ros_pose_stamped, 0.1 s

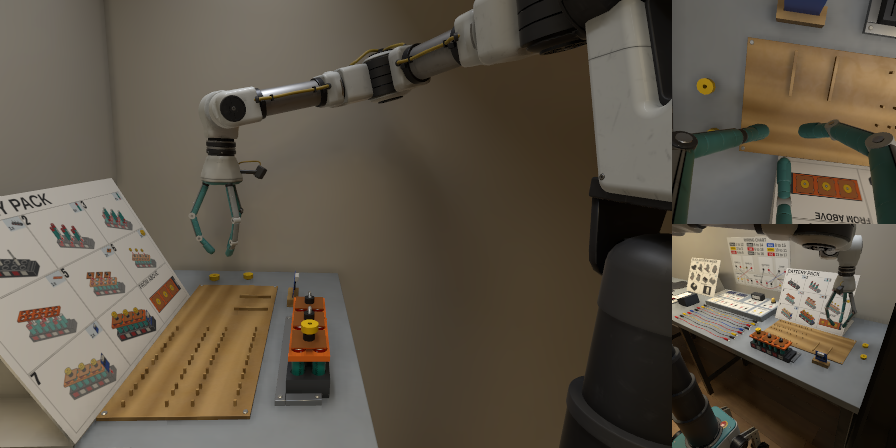R 534 -492 119, -1 1 -100, 37 93 0, 35, tips 0 -24 200, 21 12 199, -21 12 199. Base. Camera 349 304 351, -8 -98 -21, -100 7 5
pose: {position: {x: 0.5339, y: -0.4923, z: 0.1191}, orientation: {x: -0.191, y: -0.982, z: -0.002, w: 0.003}}
gripper: {position: 0.0355}
thumb: {thumb_x: 0.0000, thumb_y: -0.0244, thumb_z: 0.1998}
index: {index_x: 0.0212, index_y: 0.0118, index_z: 0.1995}
middle: {middle_x: -0.0205, middle_y: 0.0118, middle_z: 0.1994}
base: {forward: 0.0000, left: 0.0000, turn_left: 0.000}

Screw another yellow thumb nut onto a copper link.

pose: {position: {x: 0.5661, y: -0.5622, z: 0.1173}, orientation: {x: -0.017, y: -1.000, z: -0.002, w: 0.000}}
gripper: {position: 0.0356}
thumb: {thumb_x: 0.0000, thumb_y: -0.0249, thumb_z: 0.2003}
index: {index_x: 0.0214, index_y: 0.0112, index_z: 0.1994}
middle: {middle_x: -0.0205, middle_y: 0.0117, middle_z: 0.1995}
base: {forward: 0.0001, left: 0.0000, turn_left: 0.000}
